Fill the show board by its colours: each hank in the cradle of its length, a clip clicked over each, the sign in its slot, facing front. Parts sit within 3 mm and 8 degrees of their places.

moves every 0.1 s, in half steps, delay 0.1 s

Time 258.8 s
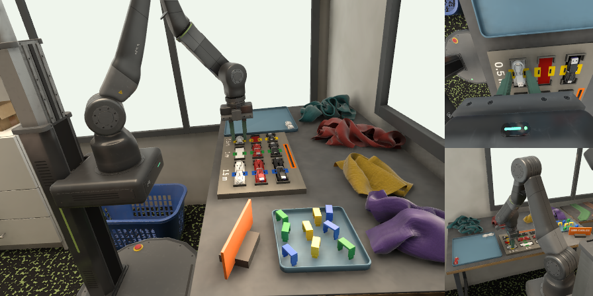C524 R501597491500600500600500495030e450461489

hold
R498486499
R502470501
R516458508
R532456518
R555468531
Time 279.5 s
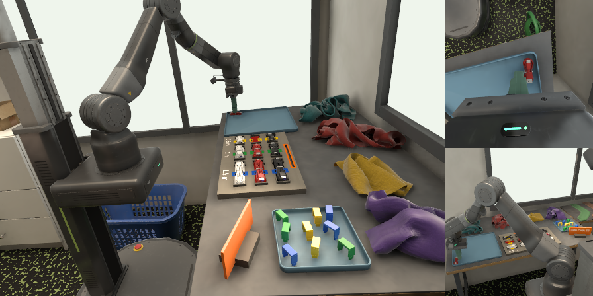C524 R501597574500600500521500598000e445478530

R501478509
R501484509
R499492504
hold
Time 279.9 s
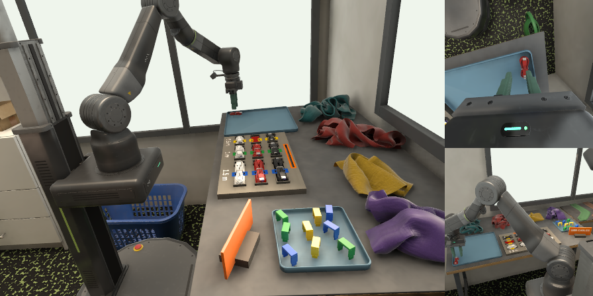C524 R501592576500600500521500598030e444477529

hold
hold
R499500502500500500470
R502504507
R501512513
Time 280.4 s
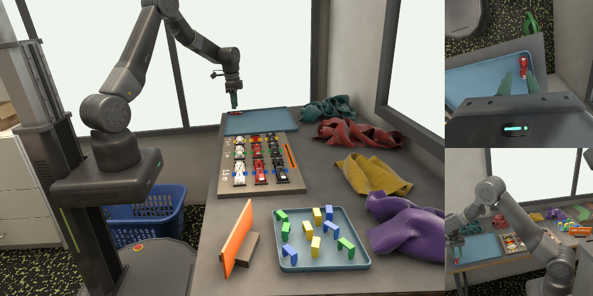C524 R501592577500600500521500598028e444477529

R503522516
R502522511
R500516506
R497512501
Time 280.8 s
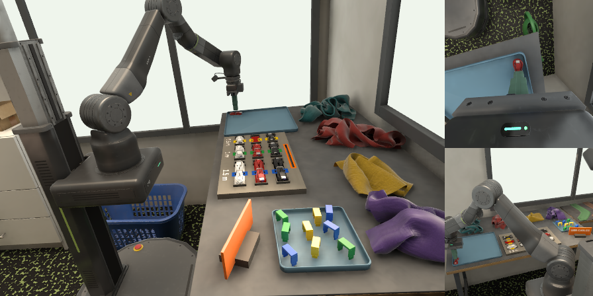C524 R502596580500600500521500598000e446481532

R499508497
R500504496
R498500493
R495498485
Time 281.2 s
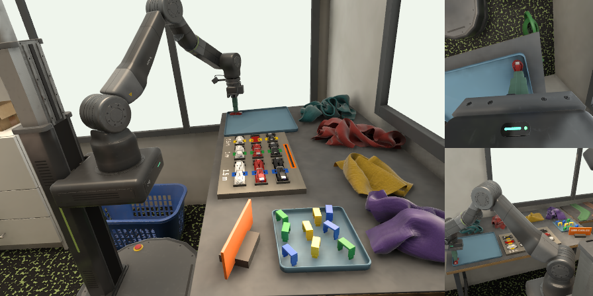C524 R502599580500600500521500598000e446482533

R495496479
R494496476
R493498478
R495500485
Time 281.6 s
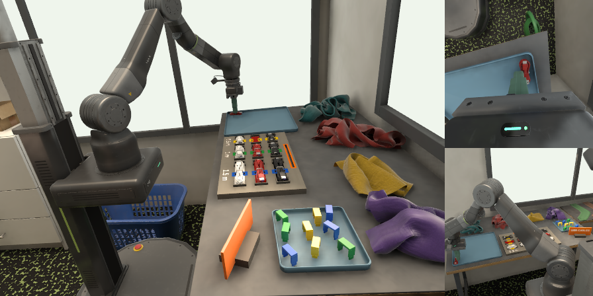C524 R501598576500600500522500598000e446480531

R497498490
R498494495
R499490497500500500530
R498482499
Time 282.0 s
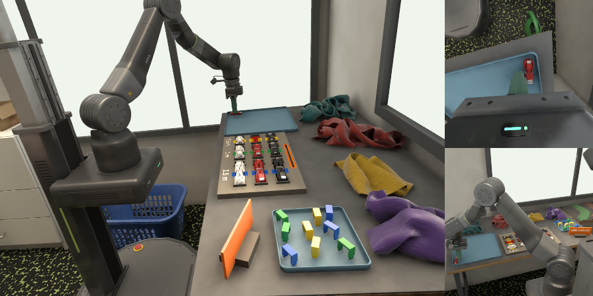C524 R500598574500600500521500598000e446479530

R499474502
R500474506
R501478509
R501486509
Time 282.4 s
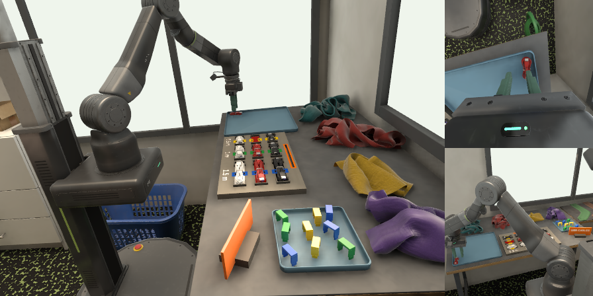C524 R501593575500600500521500598030e445477529

R499492504
hold
hold
hold
R501500503500500500470
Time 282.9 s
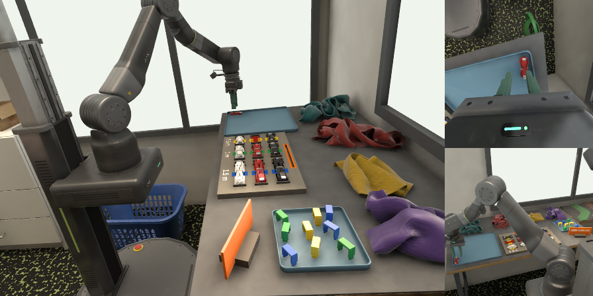C524 R501592576500600500521500598030e444477529

R502504507
R501514513
R501522515
R501522513
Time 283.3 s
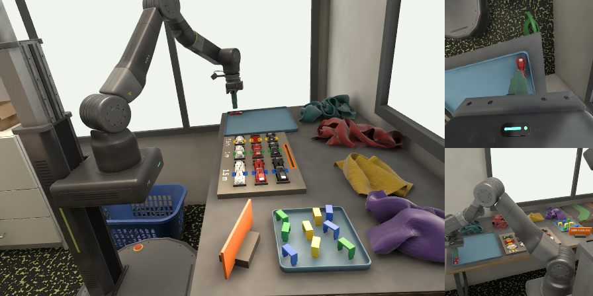C524 R501594579500600500521500598000e445479531

R502516507
R499512502
R499508497
R498502495
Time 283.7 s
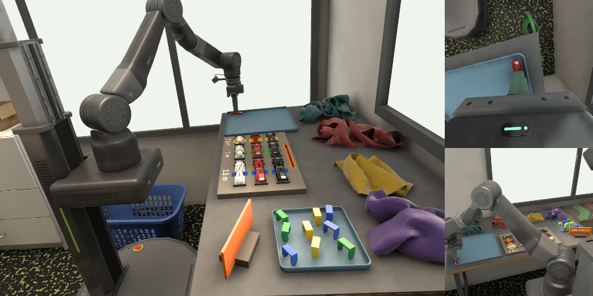C524 R502598580500600500521500598000e446482533

R496500492
R495498485
R495498479
R495496479
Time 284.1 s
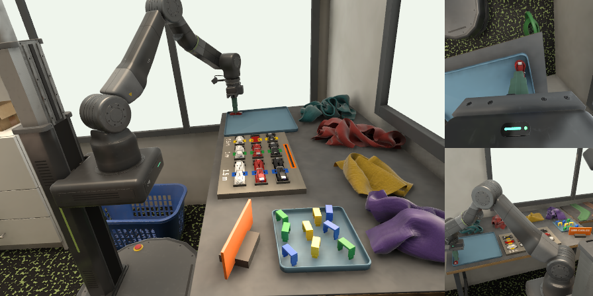C524 R501598578500600500521500598000e446481533

R493498478
R495498483
R497498490
R497494497
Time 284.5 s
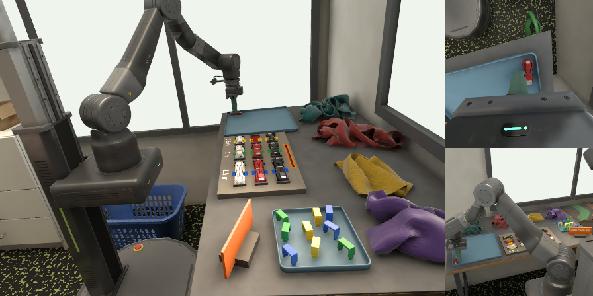C524 R501598574500600500521500598000e446479531

R498490499500500500530
R500482500
R499476502
R500474504
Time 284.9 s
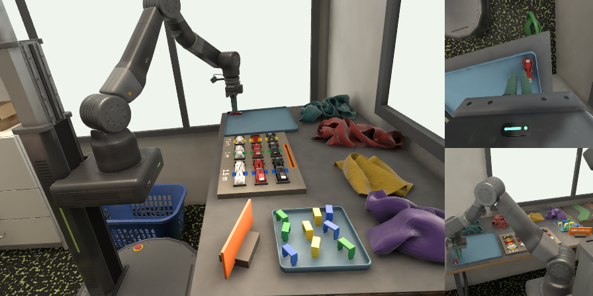C524 R501596575500600500521500598019e445478530

R499478508
R500486506
R499492504
hold
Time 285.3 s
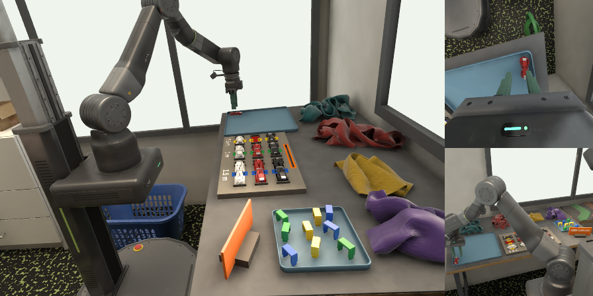C524 R501592576500600500521500598030e444477529

R500496500
hold
hold
hold
R499502502501500498470
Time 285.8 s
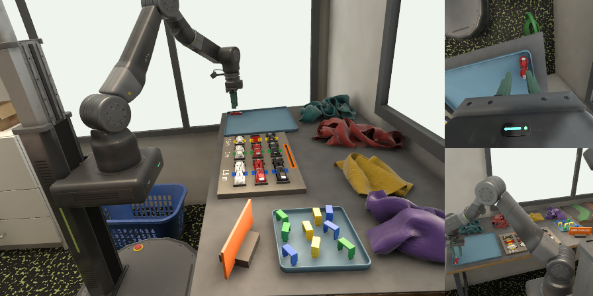C524 R501592576500600500521500598030e444477529

R500506506
R502514511
R505520517
R502522511
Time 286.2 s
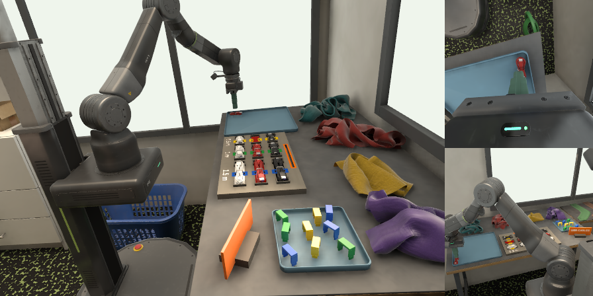C524 R502594579500600500521500598000e445479531

R500516506
R499512502
R498508499
R498502495
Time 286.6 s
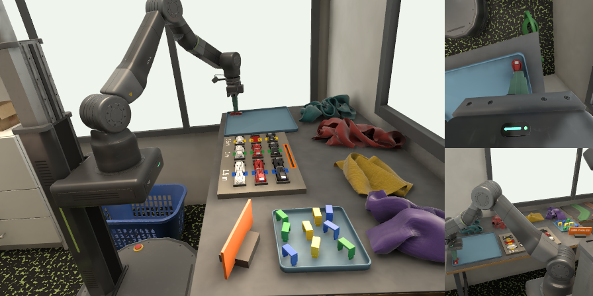C524 R502598580500600500521500598000e446482533

R497498490
R497498486
R496498482
R495498479
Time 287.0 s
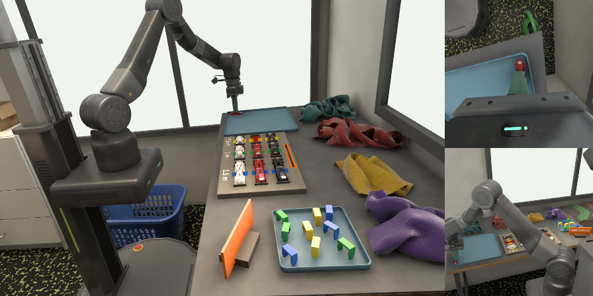C524 R502598578500600500521500598000e446481533

R493498478
R495498483
R497498490
R498494495
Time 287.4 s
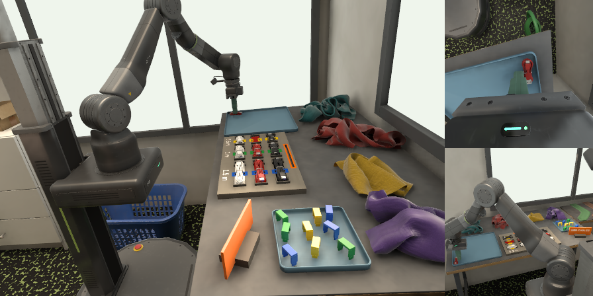C524 R501598575500600500521500598000e446479531

R497490497500500500530
R498482499
R499476502
R500474506
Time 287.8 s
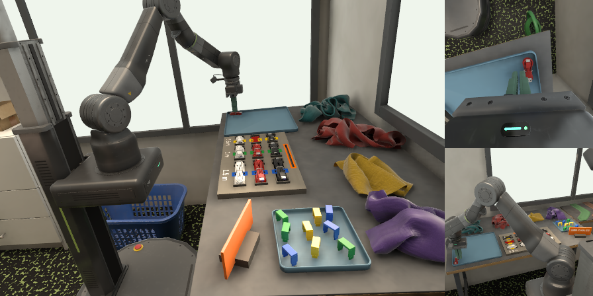C524 R501596574500600500521500598004e445478530

R501478509
R501484509
hold
R500496500
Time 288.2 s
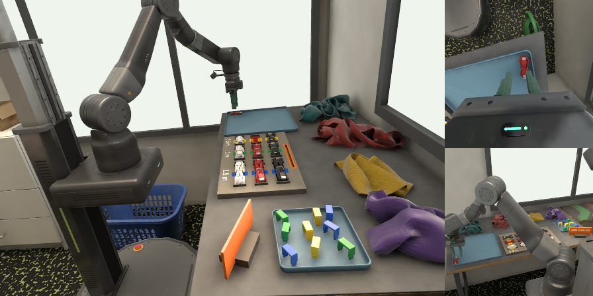C524 R501592576500600500521500598030e444477529

hold
R498498499
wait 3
R499500502500500500470
R500504506
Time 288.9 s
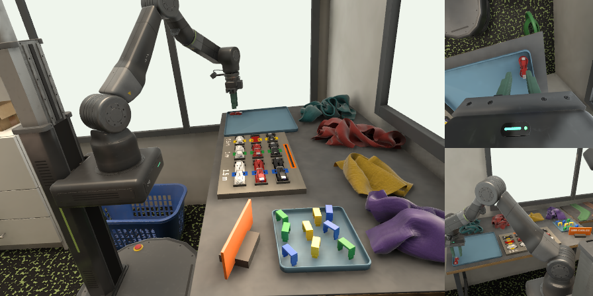C524 R501592577500600500521500598030e444477529

R500514511
R501522515
R500522513
R500516506
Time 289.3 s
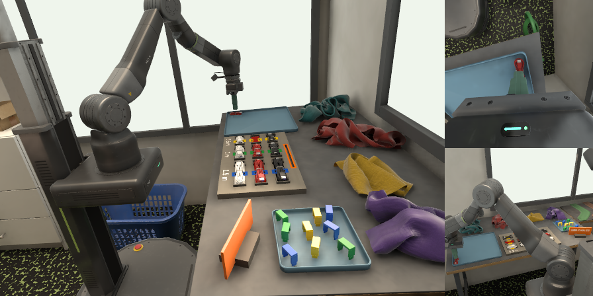C524 R502596580500600500521500598000e445480532

R500512500
R499508497
R498502495
R496500492
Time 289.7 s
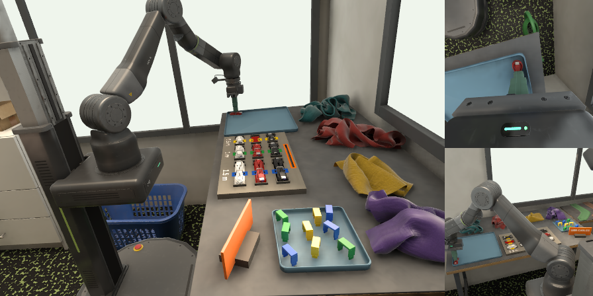C524 R502598580500600500521500598000e446482533

R497498486
R494498481
R493498478
R495498479
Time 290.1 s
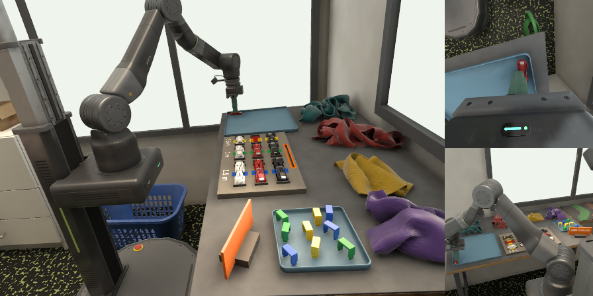C524 R501598577500600500522500598000e446480532

R495498483
R497498490
R498494495
R499490497500500500530
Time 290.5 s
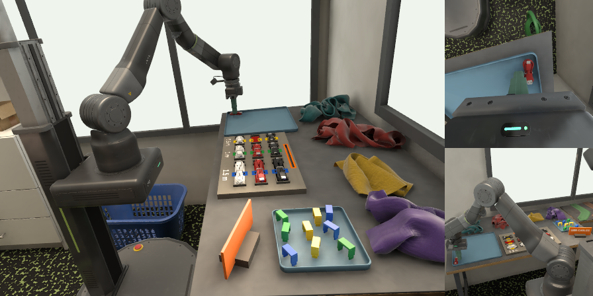C524 R500598574500600500521500598000e446479531

R498482499
R499474502
R500474506
R501478509
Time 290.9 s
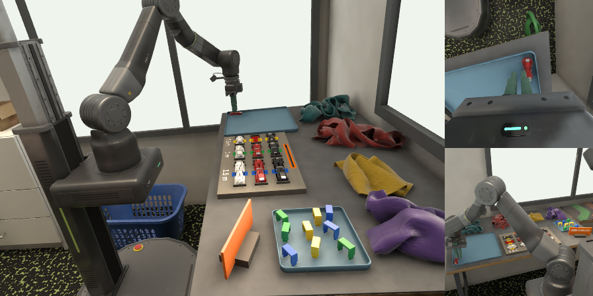C524 R500595575500600500521500598008e445477529

R499484508
R499492504
hold
hold
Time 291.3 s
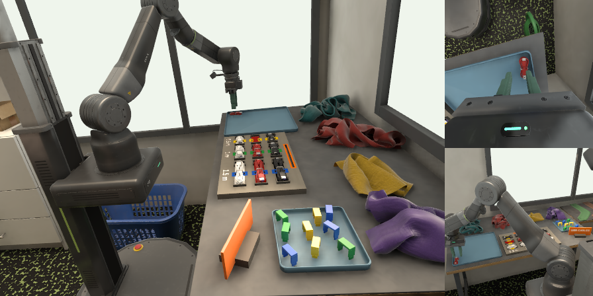C524 R501592576500600500521500598030e444477529

hold
R506498500
R515500501
R523502502
R527502501
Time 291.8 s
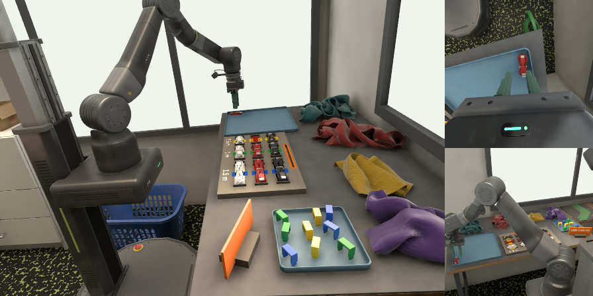C524 R503592577500600500521500598030e445478529

R527504501
R523506500
R517510500
R508512501
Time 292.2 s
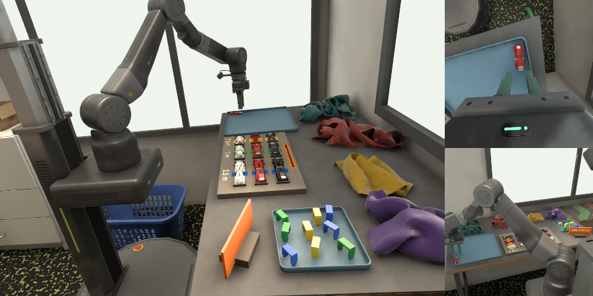C524 R509594577500600500521500598030e449481531

R502514501
R499516497
R499516497
R499514497
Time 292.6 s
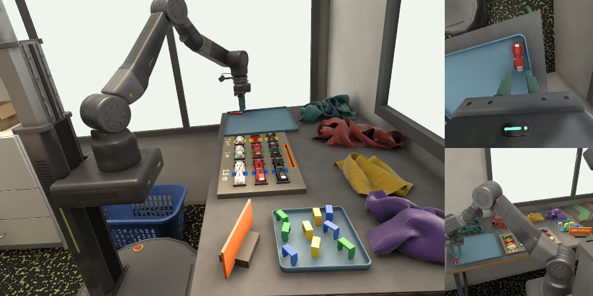C524 R510597578500600500521500598030e450484532

R498510499
R498506499
R497502497
R498500495
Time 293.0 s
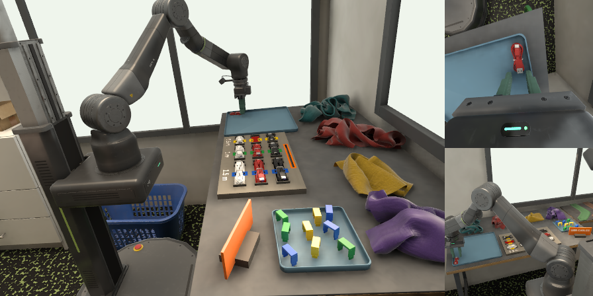C524 R510600578500600500521500598030e451485533

R497498490
R497498486
R495498483
R495498483
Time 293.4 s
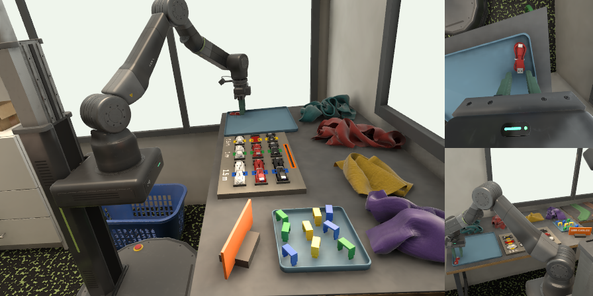C524 R510600576500600500521500598030e451484532

R497498484
R497496486
R496492492
R499486497
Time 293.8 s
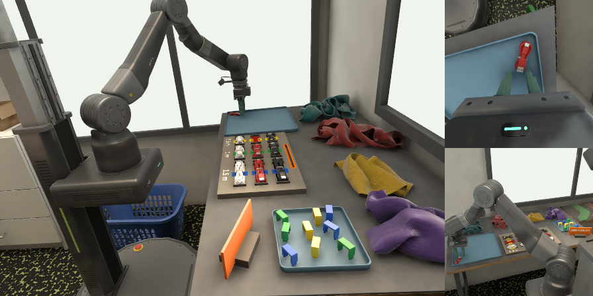C524 R509600573500600500522500598030e451483530

R497480501500504500500
R493474502500508500500
R483470506500518500500
R475470510500528500500
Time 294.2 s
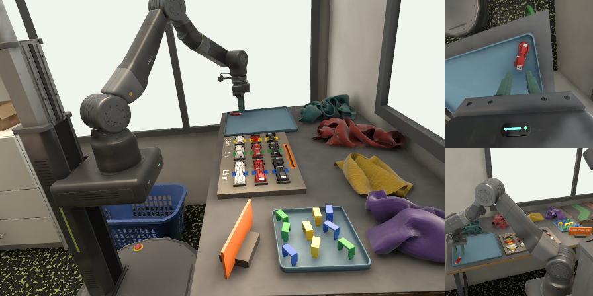C524 R508595573500600500526500597030e450481529

R472472513500534500500
R471474515500534500500
R474480512500528500500
R480486508500520500500
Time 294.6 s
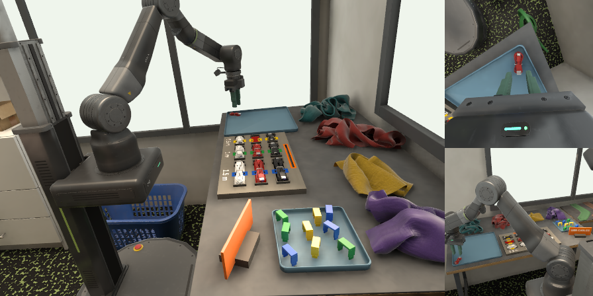C524 R502590576500600500549500587030e445477529

R488492504500510500500
R496496500
hold
hold
R499508497
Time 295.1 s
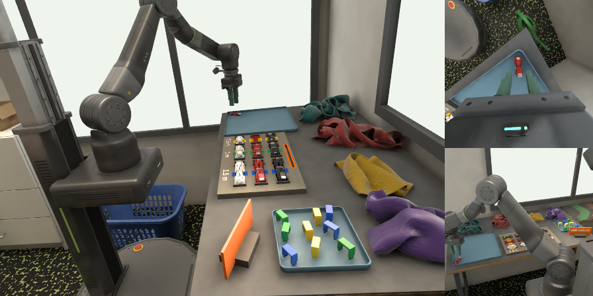C524 R500588578500600500555500584030e443476529

R499520497500502500500
R499534497
R499542497
R499540497
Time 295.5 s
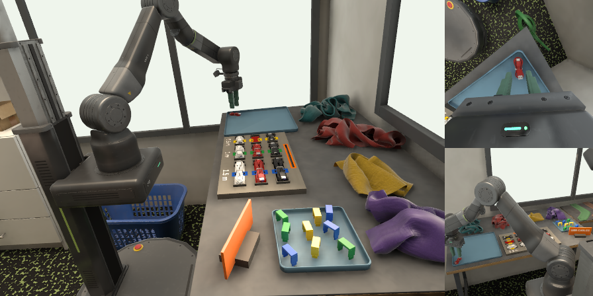C524 R501592577500600500556500583030e444478530

R499530497500500500470
R501516498
hold
R498498499
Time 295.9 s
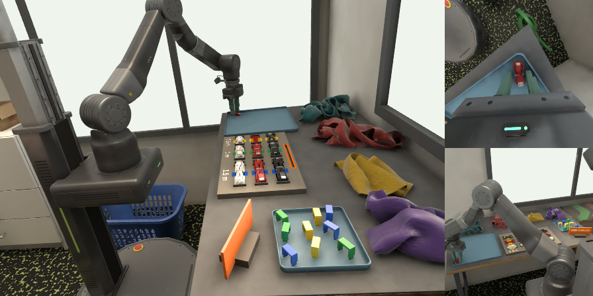C524 R501600577500600499556501583030e446481533

hold
hold
hold
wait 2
R499484497
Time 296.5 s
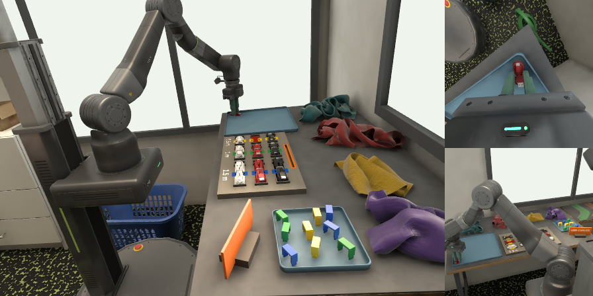C524 R501600577500600499556501583018e446481533

R500468494503502499500
R503454475503510499500
R505450453500520500500
R511460425499528502500
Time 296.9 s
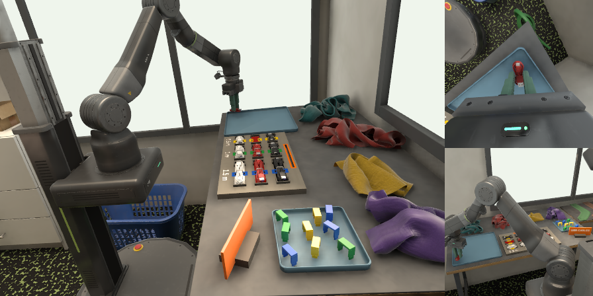C524 R501594575500600501558499581018e445477529

R516474406500532500500
R517486395498532499500
R516494393498532499500
R517498391500532500500
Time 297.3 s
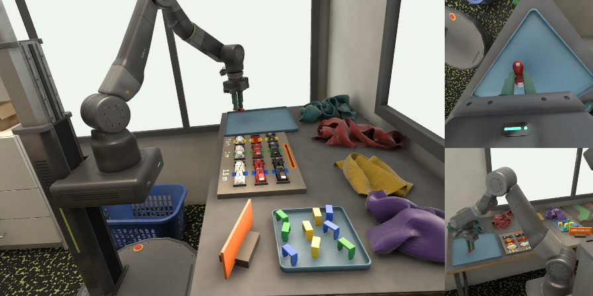C524 R505588553500600500577500563018e445469518

R515500390500532500500
R516498393498534499500
R516498393498534499500
R517498391500532500500
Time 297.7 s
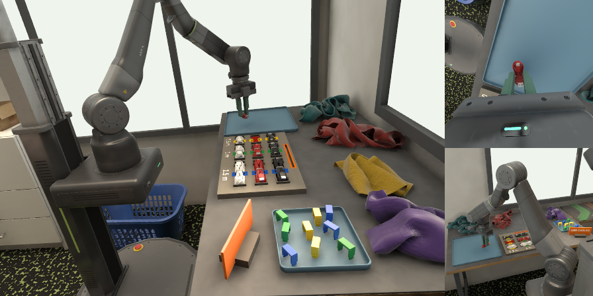C524 R509588529500600500591500541018e447465506

R516500393500532500500
R516500397498532499500
R515504401498532499500
R513506413500532500500
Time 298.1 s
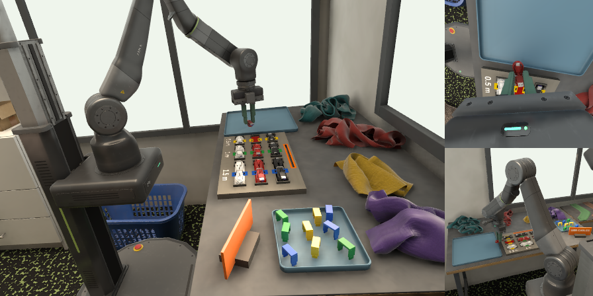C524 R513588506500600500598500518018e450462495

R509508429500528500500
R506508449498522499500
R504508465498516499500
R501504479500510500500
